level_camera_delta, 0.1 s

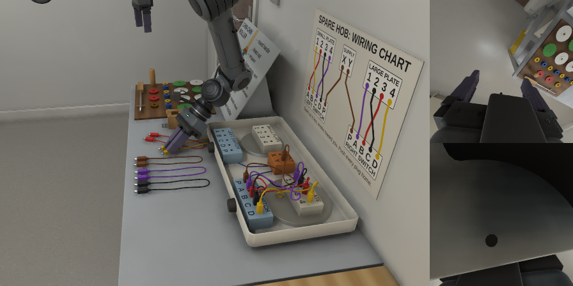R -125 569 865, -63 71 -31, 44 0 -90, 11. L -295 374 1491, 0 100 0, 49 0 -87, 94. Base. Camera 589, 1 54 84, 100 -1 0

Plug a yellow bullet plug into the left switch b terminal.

R502485500506502489489 B500500500
